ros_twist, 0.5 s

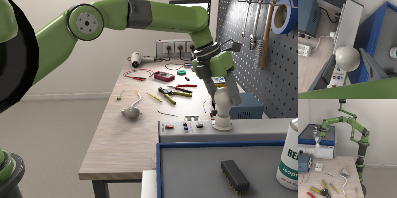R 558 -290 1018, 19 -36 -91, -26 -92 31, 68. Camera 18 -557 1305, 61 67 -43, 72 -69 -4

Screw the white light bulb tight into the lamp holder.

twist: {linear: {x: 0.001, y: 0.003, z: 0.001}, angular: {x: -0.21, y: 0.37, z: 1.94}}
gripper: {position: 0.068}
